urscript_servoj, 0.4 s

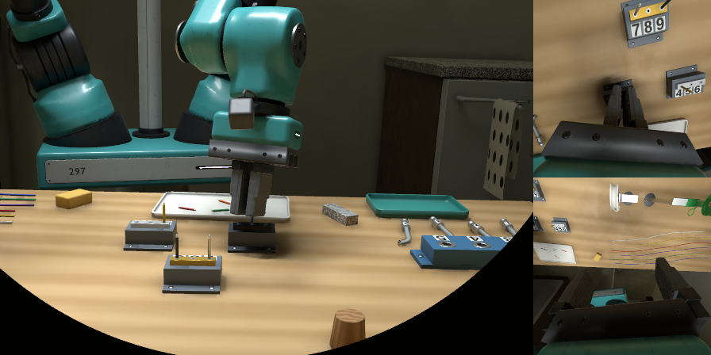R joints -8 27 82 -21 75 14, 643 -309 1145, 0 0 -100, 0 -100 0, 94. L joints -17 53 89 -27 32 1, 730 51 875, 21 -15 -97, -59 -81 0, 8. Camera 1346 -107 1067, -93 27 -24, 27 96 3
servoj([-0.1350, 0.4702, 1.4360, -0.3601, 1.3020, 0.2431]) # right
rq_move(0) # right
servoj([-0.2957, 0.9247, 1.5602, -0.4751, 0.5567, 0.0167]) # left
rq_move(233) # left

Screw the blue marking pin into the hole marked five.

servoj([-0.2839, 0.9491, 1.4462, -0.2088, 0.7009, -0.7952]) # left
rq_move(231) # left
